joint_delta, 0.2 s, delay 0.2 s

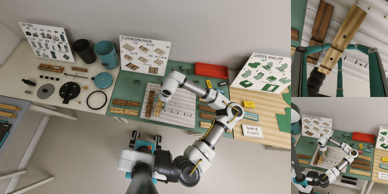R joints 103 39 -83 112 -84 97 -8, 459 -69 893, 1 1 -100, -15 -99 -1, 51, tips 0 -37 200, 25 15 199, -24 16 199. Torso joints 227. Base. Camera 173 4 1723, 35 7 -93, 18 -98 0

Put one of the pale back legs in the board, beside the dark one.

R476550497537482490407485t500513497i500492499m501490499 B500500500
